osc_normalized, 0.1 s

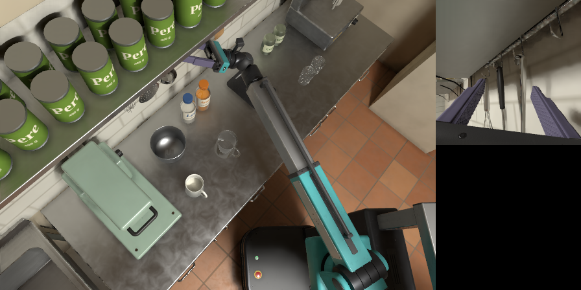R 654 -735 529, 89 14 43, 27 -93 -24, 82. Camera 627 -74 1408, -9 -34 -94, -100 3 9

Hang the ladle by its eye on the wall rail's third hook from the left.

[-0.098, 0.075, -0.009, 0.000, 0.000, 0.000, -0.57]
